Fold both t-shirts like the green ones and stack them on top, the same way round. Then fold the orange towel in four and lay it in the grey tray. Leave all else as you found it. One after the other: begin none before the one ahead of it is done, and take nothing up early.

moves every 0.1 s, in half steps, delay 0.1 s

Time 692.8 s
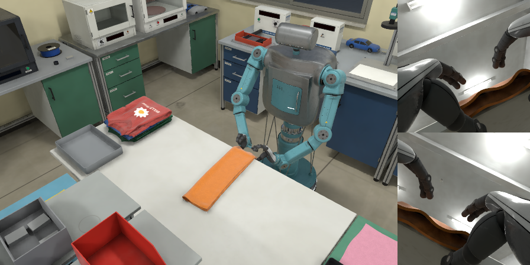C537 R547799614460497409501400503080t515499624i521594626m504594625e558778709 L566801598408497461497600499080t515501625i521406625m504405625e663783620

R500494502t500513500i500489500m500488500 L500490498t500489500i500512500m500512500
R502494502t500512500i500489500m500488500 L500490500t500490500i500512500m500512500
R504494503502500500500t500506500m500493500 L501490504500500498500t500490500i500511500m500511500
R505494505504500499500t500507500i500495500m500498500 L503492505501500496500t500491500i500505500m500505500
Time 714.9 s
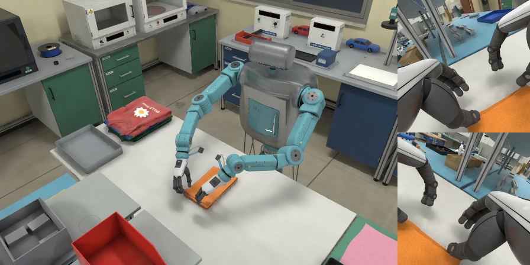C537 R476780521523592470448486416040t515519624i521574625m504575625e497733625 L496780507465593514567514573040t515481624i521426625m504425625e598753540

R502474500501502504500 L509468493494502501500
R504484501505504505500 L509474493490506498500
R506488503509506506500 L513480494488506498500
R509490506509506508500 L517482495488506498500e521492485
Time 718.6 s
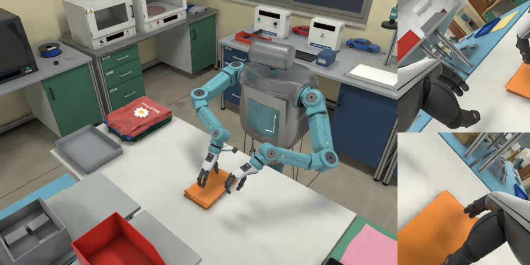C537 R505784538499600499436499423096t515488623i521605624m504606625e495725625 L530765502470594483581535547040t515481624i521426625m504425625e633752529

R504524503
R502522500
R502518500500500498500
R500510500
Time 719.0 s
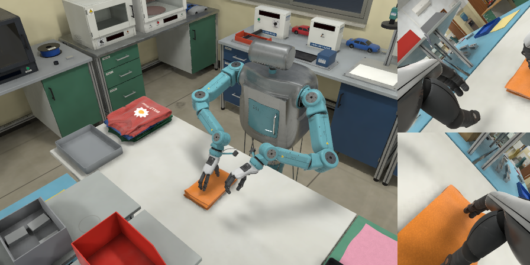C537 R505790538499600500436499423096t515488623i521605624m504606625e496727625 L530765502470594483581535547040t515481624i521426625m504425625e633751529

hold
hold
hold
R500502500
hold
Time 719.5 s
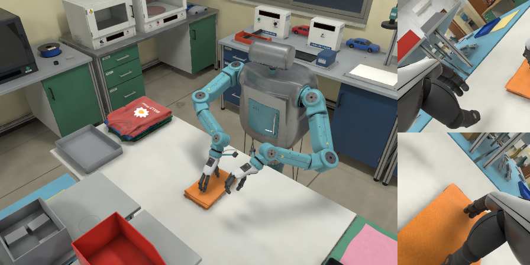C537 R505791538500600500436500423096t515488623i521605624m504606625e496728625 L530765502470594483581535547040t515481624i521426625m504425625e633751529

R500504500
R500504500
R500506500
R500506500
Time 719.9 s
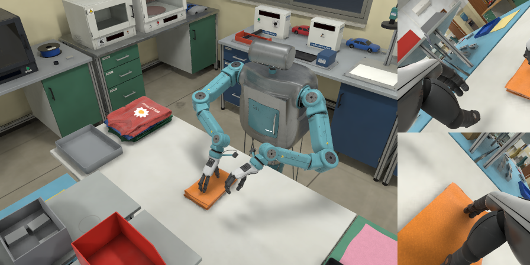C537 R505792538500600500436500423096t515488623i521605624m504606625e496728625 L530765502470594483581535547040t515481624i521426625m504425625e633752529

hold
R500504500
hold
hold
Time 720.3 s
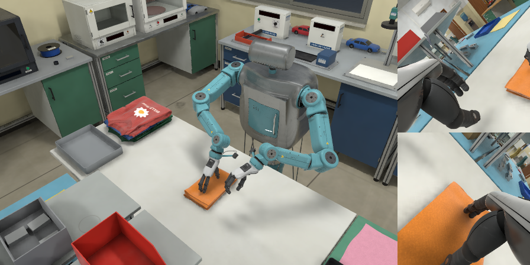C537 R506793538500600500436500423096t515488623i521605624m504606625e496729625 L530765502470594483581535547040t515481624i521426625m504425625e633751529

hold
R500502500
hold
R500504500
hold
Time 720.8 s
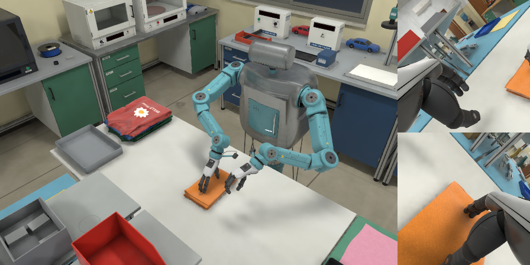C537 R506793538500600500436500423096t515488623i521605624m504606625e496729625 L530765502470594483581535547040t515481624i521426625m504425625e633752529

Rm500501500
R500502500
R500504500
hold
R500504500
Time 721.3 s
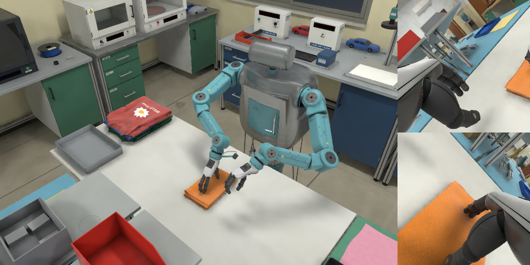C537 R506793538500600500436500423096t515488623i521605624m504606625e496729625 L530765502470594483581535547040t515481624i521426625m504425625e633751529

Ri500501500
L500500500
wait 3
R500504500m501501501
hold
Ri501502499
R500504500m500501500
hold
Rm500501499
hold
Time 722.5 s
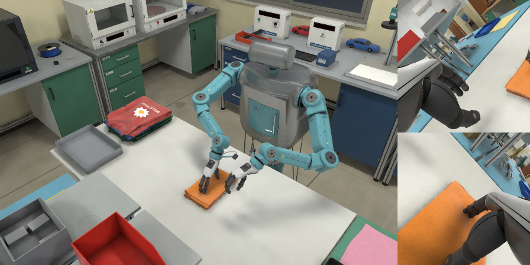C537 R505794538500600500436499423096t515488623i521604625m504606626e497730625 L530765502470594483581535547040t515481624i521426625m504425625e633751529

Rt500500499i500504498
R500506500
Ri500505498
Rt500501500
Rt501502501
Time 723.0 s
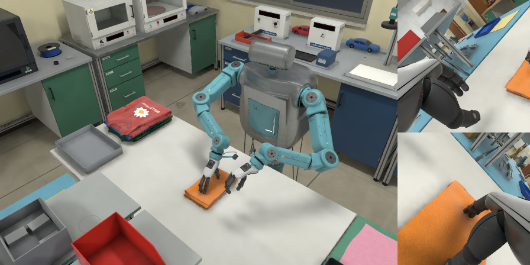C537 R506794538500600500436499423096t515487622i521605624m504606625e497730625 L530765502470594483581535547040t515481624i521426625m504425625e633751529

Rt501504501m499501500
Rt501505501
Rt501506501i500504498
Rt501505501
Rt500503501i501504498
Rt500501500
hold
Rt500501500
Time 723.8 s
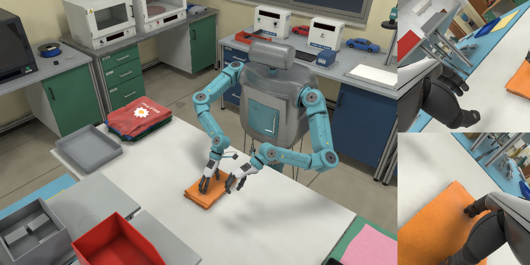C537 R506794538500600500436500423096t516491623i521605624m504607625e497730625 L530765502470594483581535547040t515481624i521426625m504425625e633751529

Rt500502501
hold
Rm500500501
Rt500501500
hold
Rm501500500
Ri501505497
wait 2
Ri500505497m500499499
Ri500506497
Ri500506497
Ri500506497
hold
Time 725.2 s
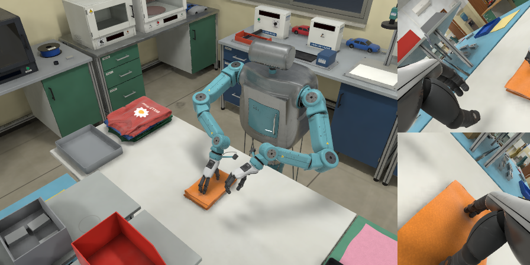C537 R505794538500600500436500423096t516491623i521608623m504607624e497730625 L530765502470594483581535547040t515481624i521426625m504425625e633751529

Rm499499501
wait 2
Rt499502500m500499501
R500504502502498500500
R502504502502492500500
R503504505502486498500
R503504505500480498500i501504498
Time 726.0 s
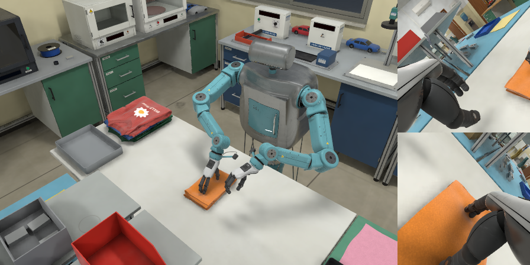C537 R506794538499600500438500421096t516492623i521608623m504607625e496730625 L530765502470594483581535547040t515481624i521426625m504425625e633751529

R503504507500476498500t499500500i501503498
R505506507500474500500m500498500
R505506507500474500500i501503498
R507504507502472498500
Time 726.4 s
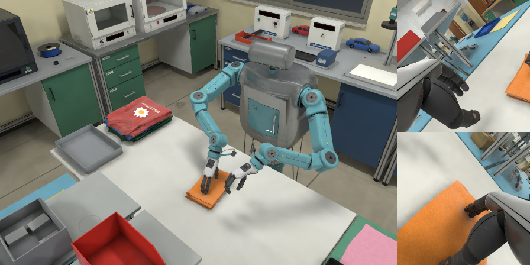C537 R506794539500600500451500413096t516492623i521608623m504607625e493730628 L530765502470594483581535547040t515481624i521426625m504425625e633751529

R507504509502470498500i501503498
R507506509500468498500m501498501
R505506509500470498500
R507504507502470500500
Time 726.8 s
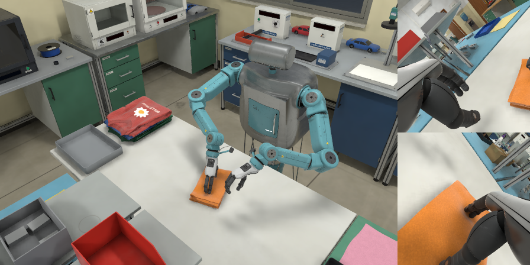C537 R507794541500600500470500405096t516492623i521608623m504606625e490729631 L530765502470594483581535547040t515481624i521426625m504425625e633751529

R505506507502472500500i501503498
R505506507500474498500
R505506507500476498500
R505506507502480498500
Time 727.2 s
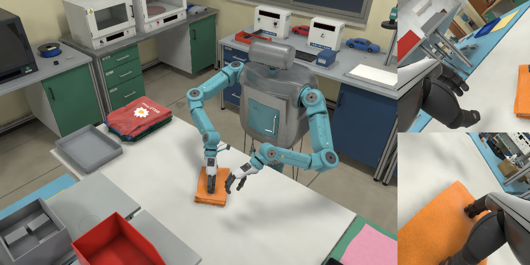C537 R508794542500600500490500401096t516492623i521608623m504606626e489729634 L530765502470594483581535547040t515481624i521426625m504425625e633751529

R503506505502484500500
R501506504m501499500
hold
hold
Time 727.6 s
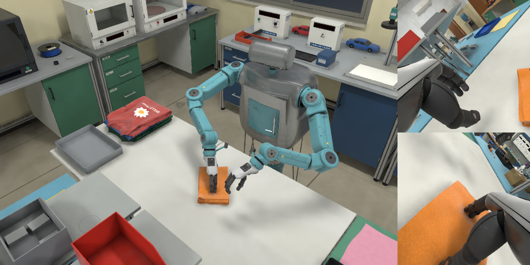C537 R509794543500600500500500400096t516492623i521608623m504606626e488729635 L530765502470594483581535547040t515481624i521426625m504425625e633751529

Rm500499500
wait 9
Rm500500501
hold
hold
Rt500500501
hold
hold
hold
Rt500500499
Rm500499500
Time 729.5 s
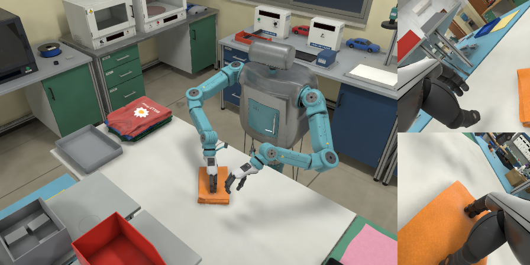C537 R509794543500600500500500400096t516493624i521608623m504606626e488729635 L530765502470594483581535547040t515481624i521426625m504425625e633751529

hold
Ri500503498
Ri500503498
Ri500503498
hold
Ri501503498
R502506500502496498500i501503498
R502506502502490498500i501503498
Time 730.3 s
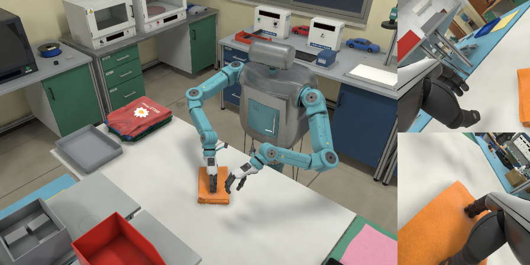C537 R509794543500600500501500400096t516492622i521608623m504606625e488729635 L530765502470594483581535547040t515481624i521426625m504425625e633751529

R502506502502482498500
R500506502502478500500i501504498
R502508502502476500500
R504508503502474500500
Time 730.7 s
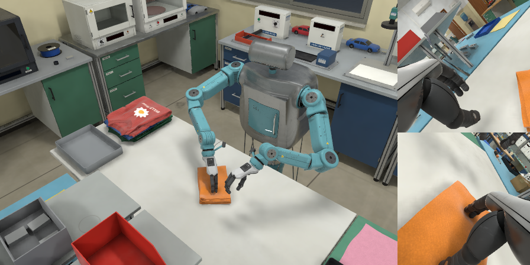C537 R509794543500600500511500401096t516492622i521608623m504606625e488729635 L530765502470594483581535547040t515481624i521426625m504425625e633751529

R503506505502472498500
R503506505502470498500
R501508504502468500500m501500500
R501508504502466500500
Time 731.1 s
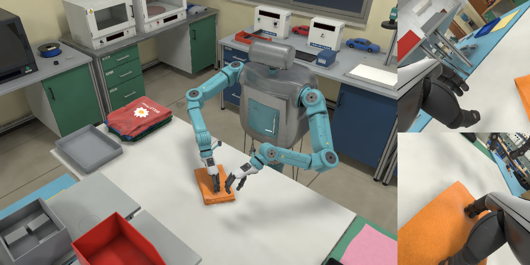C537 R509794543501600500530500405096t516492622i521608623m504606625e488731635 L530765502470594483581535547040t515481624i521426625m504425625e633751529

R501508504502466500500
R503508505502468500500t498501500m501499500
R503508505502468500500
R501508504502470500500
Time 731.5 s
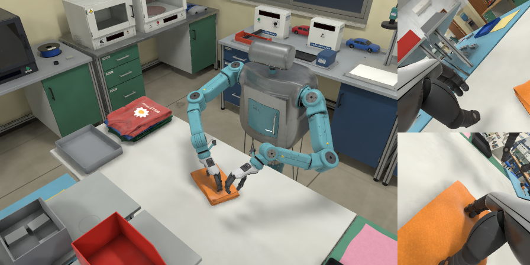C537 R509794544500600500551500414096t516492622i521608623m504607625e490734633 L530765502470594483581535547040t515481624i521426625m504425625e633751529

R501506504502470500500
R504508503502472500500
R502508502502476500500
R502506502502480500500
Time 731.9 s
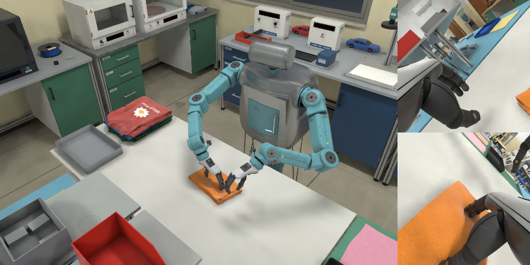C537 R510794544500600500567500426096t516492622i521608623m504606625e494735630 L530765502470594483581535547040t515481624i521426625m504425625e633751529

R502506502502484500500i500503498m500499501
R502508502502490500500
hold
Ri501503498
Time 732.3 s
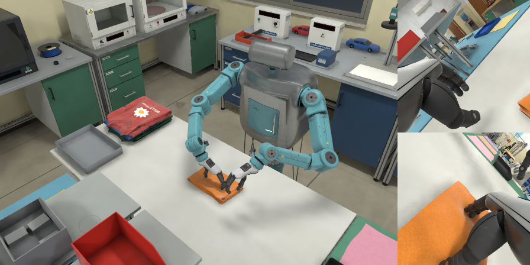C537 R510794544501600501575500434096t516492622i521608623m504606625e496735627 L530765502470594483581535547040t515481624i521426625m504425625e633751529

Ri501503498
Ri501503498m501500501
Ri501503498
Ri501503498
Ri501503498
Ri501503498
Ri501503498m501500500
Ri501503498 B499500500
Ri501503498 B498500500
B497500500
Ri501504498 B496500500
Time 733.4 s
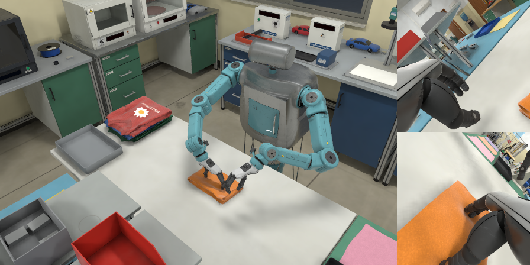C537 R510794545501600500575500434096t515492622i521607623m504607626e497735627 L530765503470594483581535547040t515481624i521426625m504425625e633751529

B495500500
B495500500
Rt502500501m500499500 B494500500
B493500500
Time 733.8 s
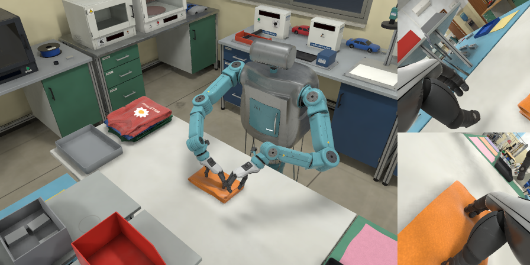C537 R512794546501600500575500434096t514492622i521608623m504607625e498735629 L531765504470594483581535547040t515481624i521426625m504425625e634751530

Rt503500501 B493500500
Rt503501500 B492500500
Rm501498500 B491500500
Rt503501500 B491500500
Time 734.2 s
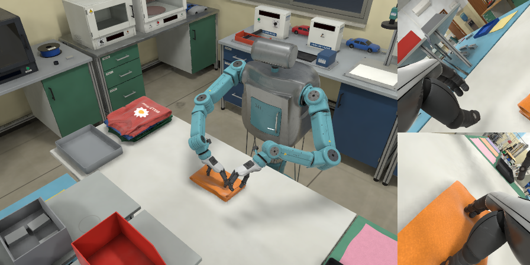C537 R514794548501600501575500434096t515491623i521608623m504607625e501735631 L534765506470594483581535547040t515481624i521426625m504425625e637751532

B491500500
B490500500
Rm500499501 B489500500
B489500500
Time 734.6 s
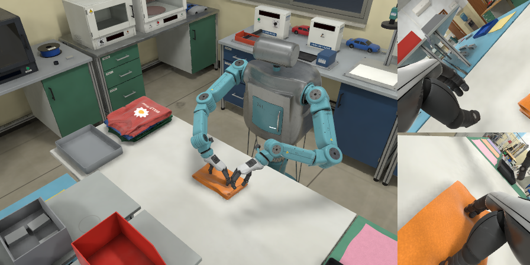C537 R517794551501600501575500434096t516491623i521608623m504606625e503735634 L537765509470594483581535547040t515481624i521426625m504425625e640751535

B490500500
B490501500
B490501500
B489500500
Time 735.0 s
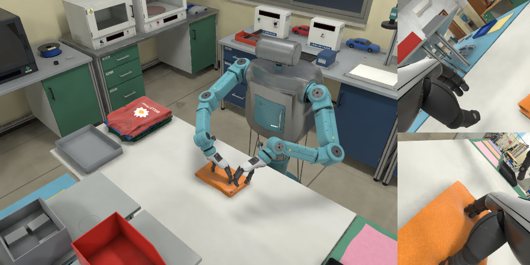C537 R520794554501600501575500434096t516491623i521608623m504606625e507735637 L540765513470594483581535547040t515481624i521426625m504425625e643751539

B489500500
B490500500
B491500500
B491500500
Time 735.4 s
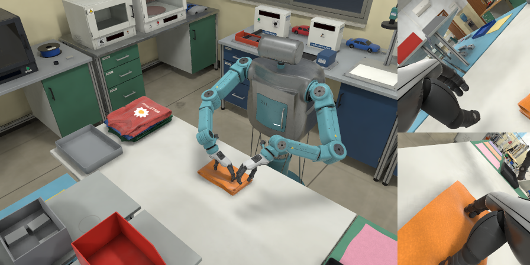C537 R523794558501600500575500434096t516491623i521608623m504606625e510735640 L543765516470594483581535547040t515481624i521426625m504425625e646751542

Rt501501501i500504498 B491500500
Rt501501501 B492500500
Rt500501500 B493500500
B493500500
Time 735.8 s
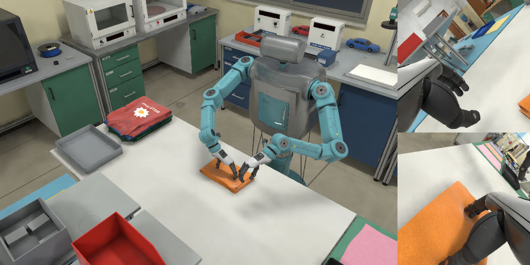C537 R526794560501600500575500434096t516491623i521608623m504606625e513735643 L546765519470594483581535547040t515481624i521426625m504425625e649751545

B494500500
Ri501504498 B495500500
B495500500
B496500500
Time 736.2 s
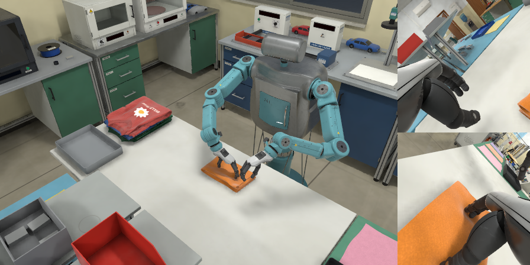C537 R528794562501600501575500434096t515491623i521608623m504606625e515735645 L548765521470594483581535547040t515481624i521426625m504425625e651751547

B497500500
Rt502501501m501499501
hold
Ri502504498 B494500500
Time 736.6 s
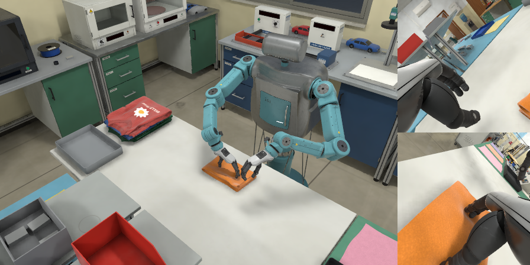C537 R529794563501600500575500434096t515492623i521608623m504606625e516735646 L549765521470594483581535547040t515481624i521426625m504425625e652751548

Rt502501500 B481500500
B466501500
L503496505500500500500 B454501501
Rt502501500 B447500501
